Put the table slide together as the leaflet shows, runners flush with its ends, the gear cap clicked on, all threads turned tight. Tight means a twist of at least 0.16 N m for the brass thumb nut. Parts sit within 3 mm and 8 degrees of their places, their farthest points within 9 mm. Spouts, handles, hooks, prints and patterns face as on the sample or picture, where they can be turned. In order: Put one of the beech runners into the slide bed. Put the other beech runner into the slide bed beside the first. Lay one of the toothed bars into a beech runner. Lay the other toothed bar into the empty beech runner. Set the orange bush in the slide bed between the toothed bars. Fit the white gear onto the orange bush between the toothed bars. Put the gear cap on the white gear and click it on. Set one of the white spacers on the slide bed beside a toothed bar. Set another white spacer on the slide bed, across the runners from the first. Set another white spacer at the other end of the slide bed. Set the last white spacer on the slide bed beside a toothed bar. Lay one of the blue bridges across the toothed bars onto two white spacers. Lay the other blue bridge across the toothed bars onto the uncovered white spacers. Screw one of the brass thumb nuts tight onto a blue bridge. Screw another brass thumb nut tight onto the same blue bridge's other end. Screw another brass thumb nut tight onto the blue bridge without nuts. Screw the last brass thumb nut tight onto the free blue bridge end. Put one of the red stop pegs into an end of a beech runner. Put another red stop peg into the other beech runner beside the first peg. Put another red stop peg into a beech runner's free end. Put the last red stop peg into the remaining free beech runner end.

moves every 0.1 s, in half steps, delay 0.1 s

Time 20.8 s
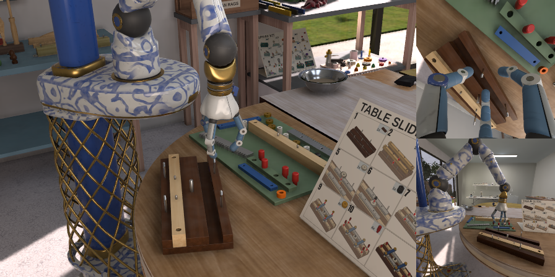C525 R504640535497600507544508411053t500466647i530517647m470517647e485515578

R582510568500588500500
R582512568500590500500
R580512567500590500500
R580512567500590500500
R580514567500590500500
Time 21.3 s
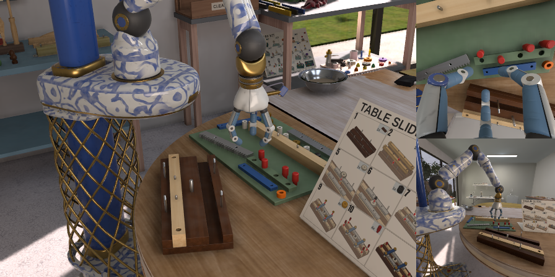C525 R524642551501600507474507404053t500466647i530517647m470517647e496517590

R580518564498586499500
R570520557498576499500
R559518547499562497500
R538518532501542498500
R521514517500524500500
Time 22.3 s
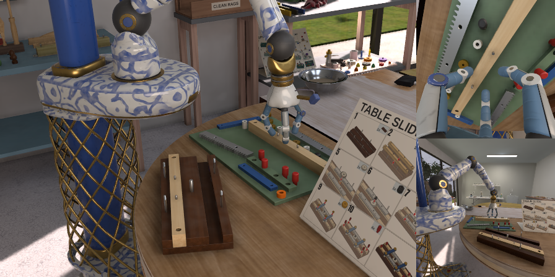C525 R546649568506600503412507453053t500466647i530517647m470517647e509525608

R508524502
R506528501
R503526499
R500520500
R499514502
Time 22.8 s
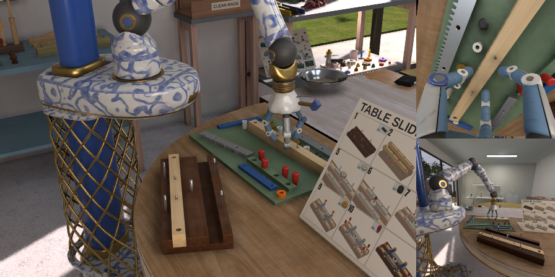C525 R548654569506600503412507453053t500466647i530517647m470517647e511529607

hold
hold
hold
Rt500509503
Rt500511502
Rt500513500
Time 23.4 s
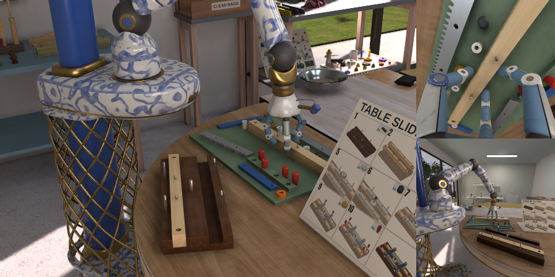C525 R547656569506600503412507453052t500467648i530517647m470517647e512530606

Rt500517496
Rt500518495
Rt500518495
Rt500518494
Rt500518493
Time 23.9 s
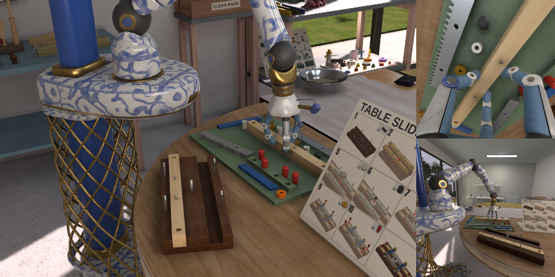C525 R547656569506600503412507453045t500482648i530521647m470521647e512530606

Ri499494499m501494499
Rm501492499
Ri499492499
hold
hold
R501490498
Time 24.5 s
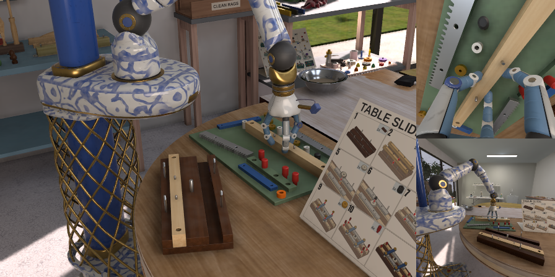C525 R548656569506600503412507453045t500485648i530524647m470524647e512530606

R501476498
R499450497
R496428496
R488408487500502500500
R477406475500506500500
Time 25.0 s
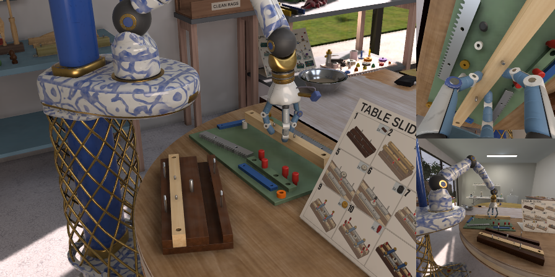C525 R547645568506600503412507453045t500485648i530524647m470524647e508524608

R456430453500510500500e466462496
R439462434500512500500
R429484424502514501500
R426490420500516500500
R425492422499516502500
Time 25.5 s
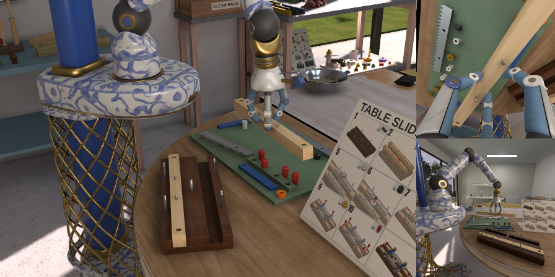C525 R533632553507600503408508463045t500485648i530524647m470524647e499515605

R426494420499516502500
R424494419499516502500
R424492419500516500500
R425492422500516500500
R427492423500516500500
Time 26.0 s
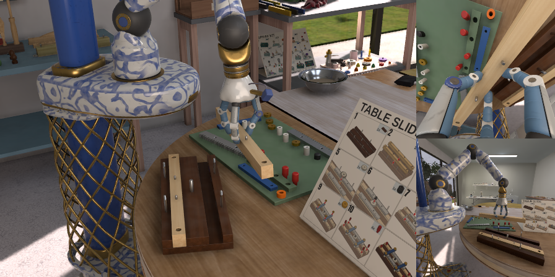C525 R513631533508600502403508476045t500486648i530524647m470524647e494515592

R427492423499516502500
R429496424499516502500
R436522432499514502500
R449552445498510499500
R469570469498506499500
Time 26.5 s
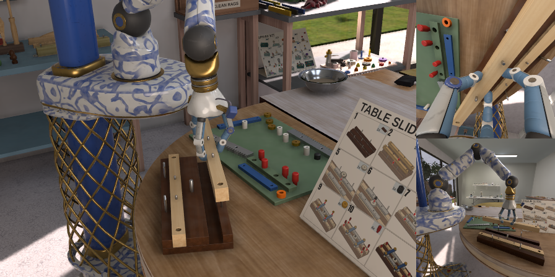C525 R495633514507600501401507490045t500486648i530524647m470524647e490519578

R484572487
R495556497
R498534499
R502514501
R502502501500502500500
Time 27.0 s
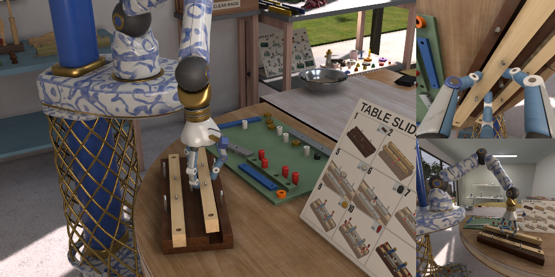C525 R492648511507600501401508491045t500486648i530524647m470524647e491528568

hold
hold
R504500500500498504500
R509502500498498508500
R509504500499498506500
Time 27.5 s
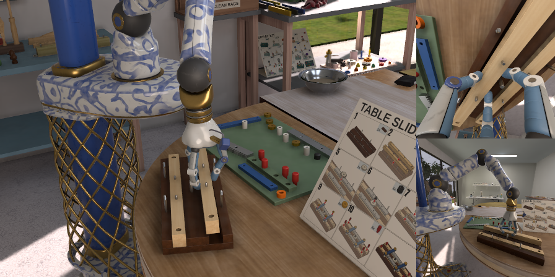C525 R493648511506600501401506491045t500486648i530524647m470524647e492529568

hold
hold
R500498500
hold
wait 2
R500498500
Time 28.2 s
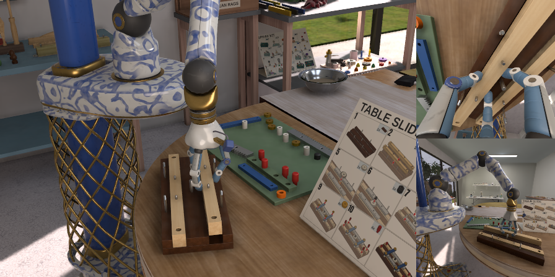C525 R493649511504600500400504491045t500486648i530524647m470524647e494530569

R500500500
R500504500
R500506500
R500508500
R500508500
R499508502
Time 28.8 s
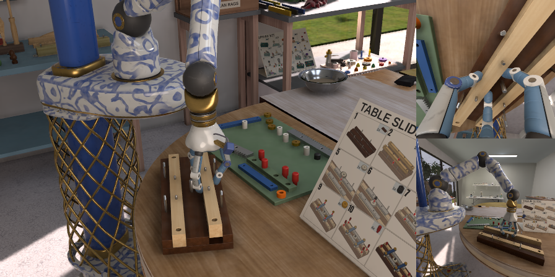C525 R494651510504600500401504491045t500486648i530524647m470524647e494531568

R499508502
R498508499
R498508499
R500504500
hold
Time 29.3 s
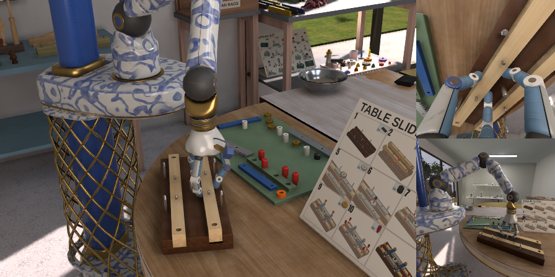C525 R493653510504600500400504491045t500486648i530524647m470524647e494533567

hold
Rt500511495i498495499m502495499
Rt500504499i500498500m500498500
Rt500499500i501500500m499500500
Rt500499500i502500500
Rt500498499i502501500m498501500
R500496500t500498499i503501500m497501500
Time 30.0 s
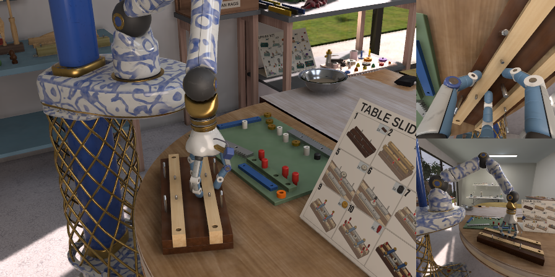C525 R494653510504600500400504491048t500483649i531525647m469525647e494533567

R500490500t500494499i505501500m494502500
R500484500t500484499i510502500m489502500
R500478500t500476499i514503500m486503500
R500476500t500475499i517505500m484505500
R498484499t500481499i515505499m486505499
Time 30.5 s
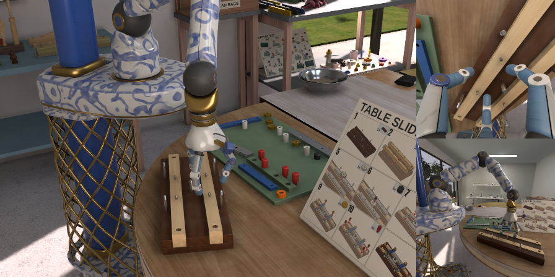C525 R494649510504600500400504491082t500459647i545528647m455529647e494530569

R500494500i508503499m492503499
Ri502500500m498500500
Ri498499500m501498500
Ri497498500m503497500
Ri496497500m504497500
Ri496497500m504498500
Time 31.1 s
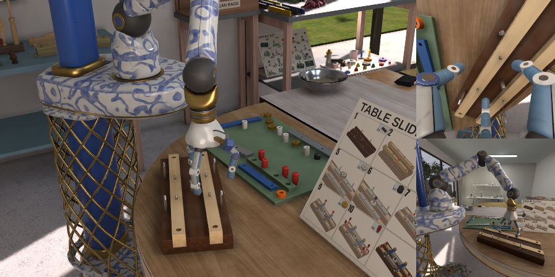C525 R494648510504600500400504491097t500449646i551530647m448530647e494530569

Ri496497500m504498500
Ri496498500m504498500
R500498500t500501500i498499500m501499500
R499490502t500507500i495497500m505497500
R502478505500498500500t500512500i491495500m509495500
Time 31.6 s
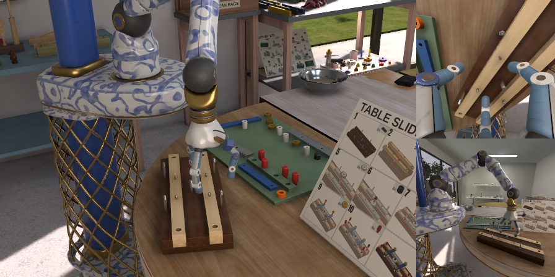C525 R494648511504600500400504491089t500449646i546527647m454527647e494530569

R509464522500492500500t500512500i490494500m510494500
R515456546500486500500t500510500i490494500m510494500
R521464573500480500500t500505500i491495500m509495500e500456558
R525482593501474498500t500503500i496497500m505497500
R526496605503472499500t500501500i499499500m501499500
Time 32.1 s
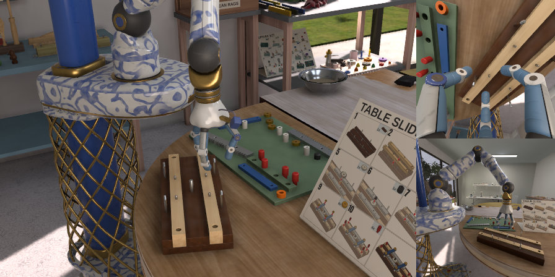C525 R497640522504600500402504479059t500464647i533519647m467519647e493521578

R522504607503472499500t500507499i493496498m507496498
R517510609503472499500t500501500i498499500m502499500
R514514610501472498500t500499500
R511516608501474498500
R507518606503476499500
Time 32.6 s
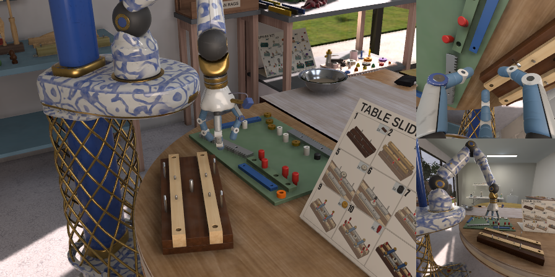C525 R503642553506600502412506454053t500466646i530517647m470517647e490511593

R504520607503476499500
R502524604503478499500
R498528593503482499500
R497532577503484499500
R499532551503490499500
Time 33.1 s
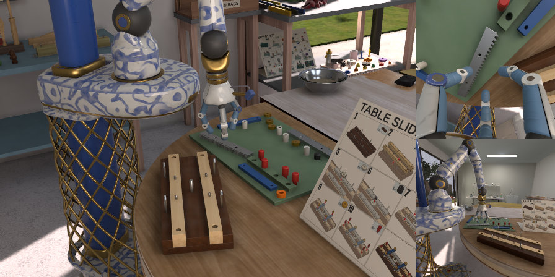C525 R503649576506600504421507439054t500465646i530517647m470517647e488509597

R500526527500494500500
R500514509
hold
hold
hold
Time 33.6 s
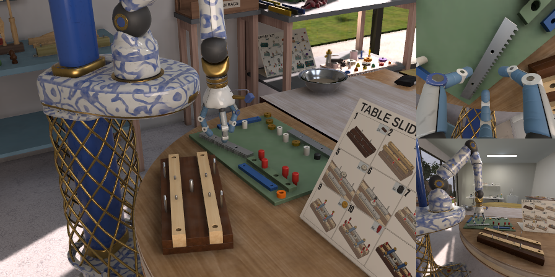C525 R503653582505600504423507436054t500465646i530517647m470517647e489511591

R500502500
R502506501
R502510501
R504510502
R504510502
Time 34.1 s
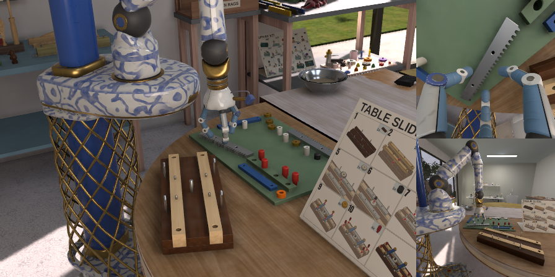C525 R504655582505600504423507436054t500465646i530517647m470517647e490513589

R504510502
R502510501
R500512500
R500512500
R500510500
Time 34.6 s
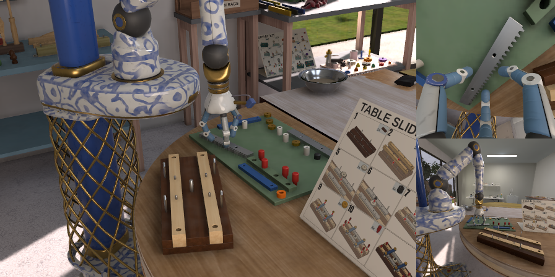C525 R504658582505600504423507436054t500465646i530517647m470517647e490515585

R500510500501500498500
R500510500
R500510500
R500508500
R500506500e496508482
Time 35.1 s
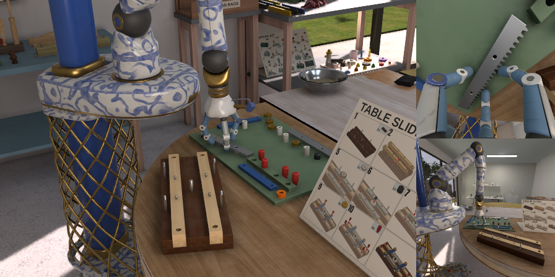C525 R504661582506600505423507436054t500465646i530517647m470517647e488518577

R500506500e496508485
R500500500e502500505
Ri500501500e503498508
hold
hold
